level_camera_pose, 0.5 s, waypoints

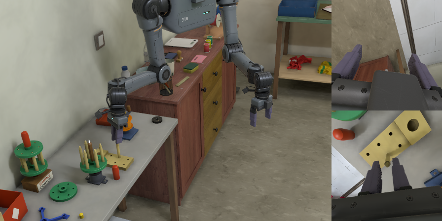R -287 972 1484, -14 98 -11, -60 0 80, 24. L 382 995 1613, 0 100 0, -80 0 -60, 94. Base. Camera 1092, -3 49 87, 100 7 0
R428743621486598489440500580024 L595749653500600500420500440094 B500500500

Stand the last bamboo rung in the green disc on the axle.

R428752621486599490440500580024
